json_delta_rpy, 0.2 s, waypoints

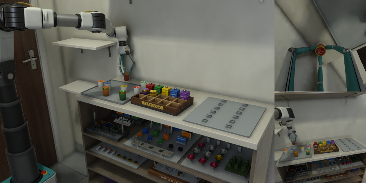R 725 -298 54, 8 0 -100, -42 91 -4, 34, tips 0 -22 199, 21 13 199, -20 12 199. Base. Camera -730 -1385 604, 77 53 -36, 55 -83 -4

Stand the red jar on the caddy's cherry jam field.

{"arm": {"position": {"x": -7.7, "y": -12.9, "z": 22.3}, "rotation": {"roll": 0.0, "pitch": -0.1, "yaw": 0.0}, "grip": 0.11, "thumb": {"thumb_x": 0.0, "thumb_y": 9.5, "thumb_z": -2.7}, "index": {"index_x": -13.0, "index_y": -7.9, "index_z": -4.3}, "middle": {"middle_x": 13.9, "middle_y": -8.6, "middle_z": -4.4}}, "base": {"forward": 0.1, "left": 0.0, "turn_left": 0.0}}
